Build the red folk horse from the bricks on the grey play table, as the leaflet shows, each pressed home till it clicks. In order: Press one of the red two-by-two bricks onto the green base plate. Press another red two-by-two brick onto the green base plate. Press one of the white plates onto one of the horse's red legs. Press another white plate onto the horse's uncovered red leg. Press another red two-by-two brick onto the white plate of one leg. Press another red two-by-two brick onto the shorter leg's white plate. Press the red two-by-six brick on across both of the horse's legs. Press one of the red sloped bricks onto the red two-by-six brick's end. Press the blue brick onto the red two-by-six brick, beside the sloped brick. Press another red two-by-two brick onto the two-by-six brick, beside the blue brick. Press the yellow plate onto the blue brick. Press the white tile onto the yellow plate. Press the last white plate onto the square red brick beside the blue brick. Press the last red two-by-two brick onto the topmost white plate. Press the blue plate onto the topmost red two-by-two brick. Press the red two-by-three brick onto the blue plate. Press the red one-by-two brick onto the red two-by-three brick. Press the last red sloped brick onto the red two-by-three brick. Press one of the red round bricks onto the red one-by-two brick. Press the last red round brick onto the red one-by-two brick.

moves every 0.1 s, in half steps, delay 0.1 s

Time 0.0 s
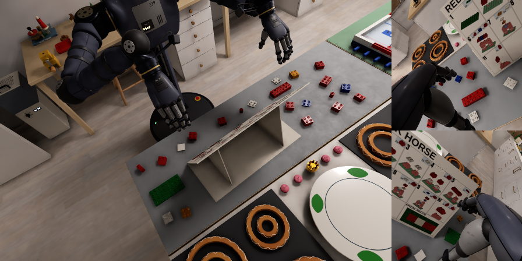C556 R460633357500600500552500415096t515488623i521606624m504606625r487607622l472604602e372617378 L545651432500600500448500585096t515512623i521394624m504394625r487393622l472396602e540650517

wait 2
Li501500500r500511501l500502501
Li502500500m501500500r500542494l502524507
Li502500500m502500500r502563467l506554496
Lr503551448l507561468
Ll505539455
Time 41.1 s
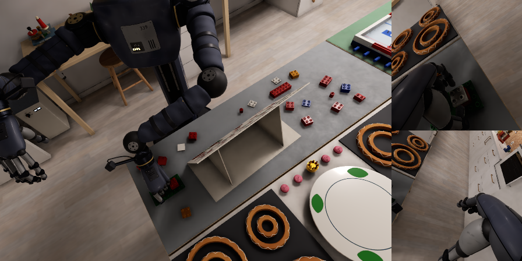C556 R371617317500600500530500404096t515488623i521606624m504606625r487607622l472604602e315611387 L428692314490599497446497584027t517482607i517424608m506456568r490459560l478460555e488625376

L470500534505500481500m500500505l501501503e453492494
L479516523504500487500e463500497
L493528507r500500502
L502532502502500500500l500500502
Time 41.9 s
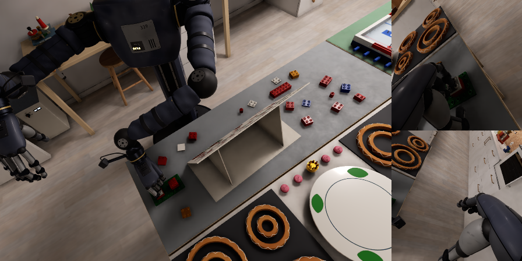C556 R371616318500600500530500404096t515488623i521606624m504606625r487607622l472604602e315611387 L424694319500600498446502584027t517483607i517424604m506457574r490459565l479461559e481626376

L501488504506502501500
L502484502504500501500i499499505
L500480498i500501500
Li500501498
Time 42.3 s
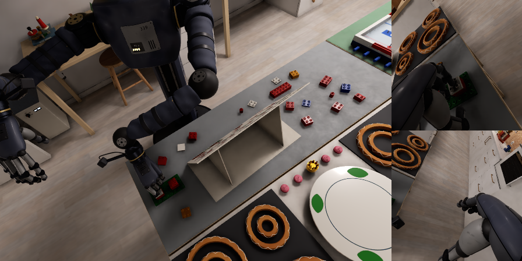C556 R371617317500600500530500404096t515488623i521606624m504606625r487607622l472604602e315611387 L424691320500600500446500584028t517483607i516423610m506457574r490460566l479461559e482624375

hold
L500500500
hold
L502496502t499499500i500501500
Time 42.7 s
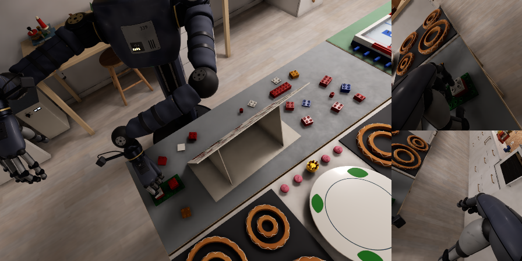C556 R371617317500600500530500404096t515488623i521606624m504606625r487607622l472604602e315611387 L423691320500600500446500584027t517483607i516424608m506457574r490460566l479461559e482624375

L511482509500504500500
L523464517500510500500t500499500e540472498
L541448531500520500500e571460502
L558438542500530500500e601456512
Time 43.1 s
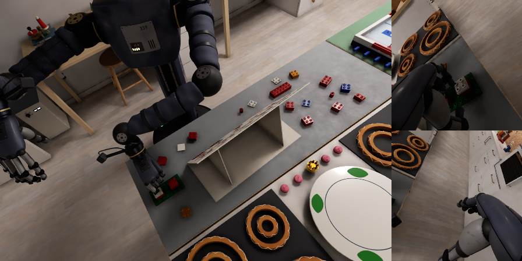C556 R371617317500600500530500404096t515488623i521606624m504606625r487607622l472604602e315611387 L428683324500600500453500588026t516482607i516425608m506457574r490460566l479461559e491619375

L568434551500536500500e612450523
L570432553500538500500
L570432553502536500500
L570432553502536500500
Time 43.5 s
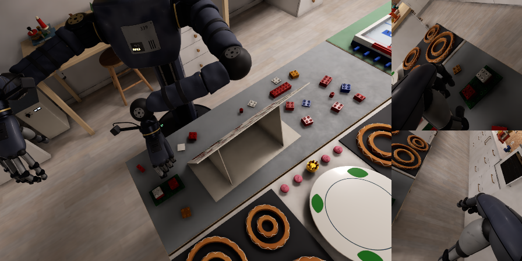C556 R371617317500600500530500404096t515488623i521606624m504606625r487607622l472604602e315611387 L443669335500600499479501598026t516482607i516425608m506457574r490460566l479461559e515609383

L572436553502534500500
L574438552500530500500
L578444552500528500500e592468584
L582448551502528500500e588476595
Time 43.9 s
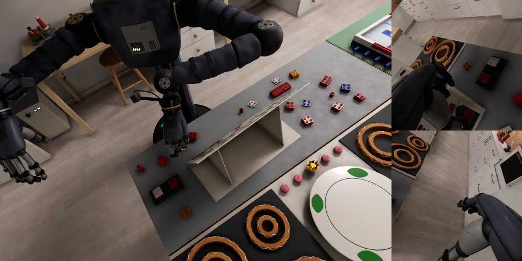C556 R371617317500600500530500404096t515488623i521606624m504606625r487607622l472604602e315611387 L457657345500600499500501600026t516482607i516425608m506457574r490460566l479461559e537602399

L586454551502526500500e583490606
L588460550502522500500
L591468548502520500500
L595474545500520500500
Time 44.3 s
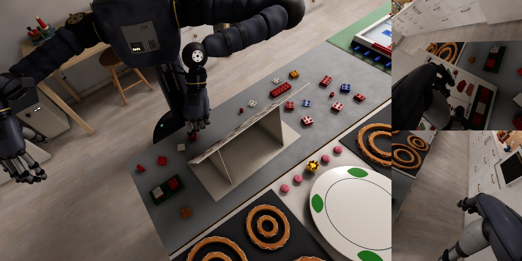C556 R371617317500600500530500404096t515488623i521606624m504606625r487607622l472604602e315611387 L479646357500600500520500598026t516482607i516425608m506457574r490460566l479461559e554602423

L597486547500518500500
L598496549502516500500
L595506556502516498500
L591516560500516498500
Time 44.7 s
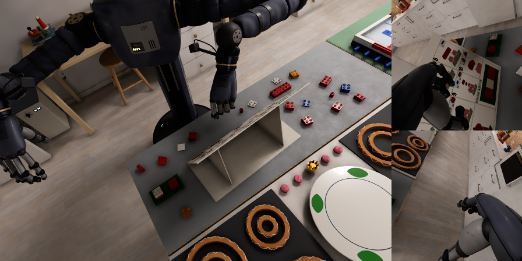C556 R371617317500600500530500404096t515488623i521606624m504606625r487607622l472604602e315611387 L497645367500600500531500595026t516482607i516425608m506457574r490460566l479461559e561607451

L584526565500514500500
L578534568502514500500e486528617
L570542571502516500500
L567546574500516500500
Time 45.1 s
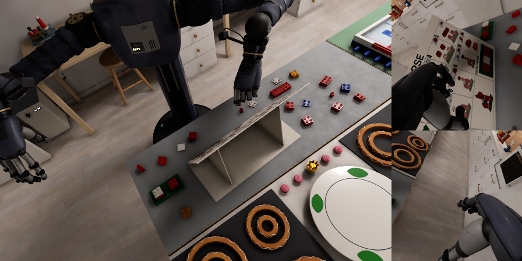C556 R371617317500600500530500404096t515488623i521606624m504606625r487607622l472604602e315611387 L515651381500600500541500591026t516482607i516425608m506457574r490460566l479461559e558613478

L561552574500516498500
L557554575500516498500e461518584
L555556575502518500500e460522576
L555556577502520500500e459520568
